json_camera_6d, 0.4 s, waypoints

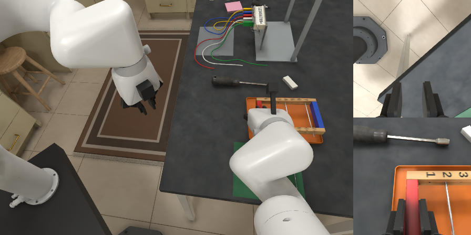R 261 -16 659, 15 -33 93, 99 3 -15, 13. L -85 -38 599, 11 53 84, 80 -54 24, 22. Camera 1442, -12 -54 -84
{"right": {"position": [0.261, -0.016, 0.659], "rotation": [-0.023, -0.943, -0.333, 0.988, 0.029, -0.151], "gripper": 0.013}, "left": {"position": [-0.085, -0.038, 0.599], "rotation": [-0.583, -0.647, 0.491, 0.804, -0.545, 0.238], "gripper": 0.022}}

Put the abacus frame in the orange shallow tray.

{"right": {"position": [0.262, -0.019, 0.679], "rotation": [-0.026, -0.943, -0.332, 0.988, 0.027, -0.153], "gripper": 0.000}, "left": {"position": [-0.085, -0.038, 0.599], "rotation": [-0.583, -0.647, 0.492, 0.805, -0.543, 0.240], "gripper": 0.022}}
